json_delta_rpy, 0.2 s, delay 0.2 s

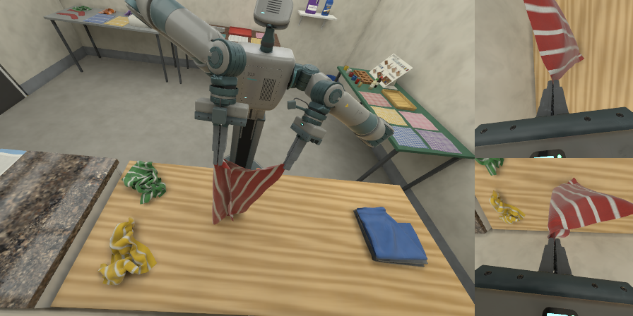R 695 -146 1347, 38 0 -93, 8 100 4, 3. L 626 92 1270, 42 -23 -88, -91 -13 -40, 2. Base. Camera 1012 -113 1752, -63 4 -77, -6 99 11

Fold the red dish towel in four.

{"right": {"position": {"x": -5.7, "y": 0.1, "z": 0.9}, "grip": 0.05}, "left": {"position": {"x": 11.8, "y": 9.5, "z": 19.7}, "rotation": {"roll": 2.0, "pitch": 0.7, "yaw": -1.5}, "grip": 0.00}}
